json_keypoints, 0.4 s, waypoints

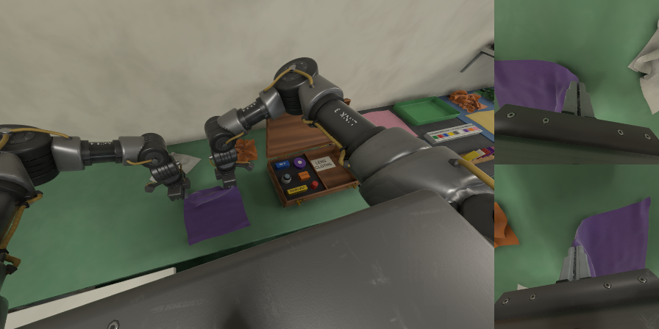R 451 -46 88, 0 0 -100, -100 5 0, 2. L 473 147 55, 0 0 -100, 99 -13 0, 2. Base. Camera 119 -21 709, 54 -17 -83, -29 -96 0
{"right": {"points": [450.8, -45.7, 208.0, 462.0, -46.8, 88.0, 440.1, -45.6, 87.9]}, "left": {"points": [473.1, 147.4, 174.6, 483.5, 145.7, 54.6, 461.6, 148.5, 54.6]}, "base": [0.0, 0.0, 0.000]}

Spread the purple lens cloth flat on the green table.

{"right": {"points": [423.5, -54.8, 214.1, 433.8, -54.6, 94.1, 413.9, -55.5, 94.0]}, "left": {"points": [433.1, 152.8, 201.0, 443.1, 151.8, 81.0, 423.1, 152.8, 81.0]}}
